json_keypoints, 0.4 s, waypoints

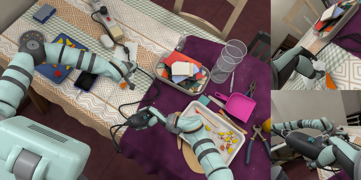R 445 -24 160, -80 49 -35, 49 87 10, 13, tips 12 14 106, 21 47 104, 5 33 91. L 631 142 42, 0 0 -100, -99 -12 0, 23, tips 13 -15 105, 13 -66 106, 5 -37 62. Base. Camera 126 -202 1155, 38 23 -90, 63 -77 7
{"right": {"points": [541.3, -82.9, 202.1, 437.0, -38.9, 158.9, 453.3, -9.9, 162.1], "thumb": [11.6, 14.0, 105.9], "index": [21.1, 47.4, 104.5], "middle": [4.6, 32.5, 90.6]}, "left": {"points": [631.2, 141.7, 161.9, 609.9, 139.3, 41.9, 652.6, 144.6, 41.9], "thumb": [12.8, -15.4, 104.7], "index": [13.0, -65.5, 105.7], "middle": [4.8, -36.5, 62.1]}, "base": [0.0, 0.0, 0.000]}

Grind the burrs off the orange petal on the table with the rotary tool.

{"right": {"points": [541.3, -83.1, 203.5, 440.3, -33.6, 160.4, 450.2, -16.0, 162.3], "thumb": [14.9, 28.6, 105.1], "index": [16.9, 33.2, 98.8], "middle": [5.1, 29.4, 87.0]}, "left": {"points": [617.8, 144.0, 159.3, 599.3, 149.7, 39.4, 634.4, 137.7, 39.1], "thumb": [13.3, -19.8, 103.7], "index": [13.5, -55.4, 104.7], "middle": [4.8, -36.2, 61.7]}, "base": [0.0, -0.1, 0.000]}
